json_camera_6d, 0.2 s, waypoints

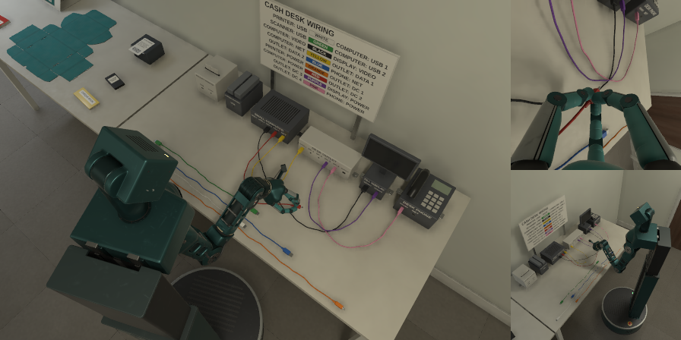R 148 127 1336, 75 46 48, 17 57 -80, 2, tips 0 -12 152, 1 1 146, -12 7 152. Base. Camera 1292, -3 -53 -85
{"arm": {"position": [0.148, 0.127, 1.336], "rotation": [0.641, -0.682, -0.352, 0.169, 0.573, -0.802], "gripper": 0.002, "thumb": [0.000, -0.012, 0.152], "index": [0.001, 0.001, 0.146], "middle": [-0.012, 0.007, 0.152]}, "base": [0.000, 0.000, 0.000]}

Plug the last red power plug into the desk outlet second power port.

{"arm": {"position": [0.159, 0.101, 1.352], "rotation": [0.564, -0.772, -0.293, 0.324, 0.533, -0.782], "gripper": 0.000, "thumb": [0.000, 0.003, 0.144], "index": [-0.001, -0.001, 0.144], "middle": [0.006, -0.006, 0.140]}, "base": [0.000, 0.000, 0.000]}
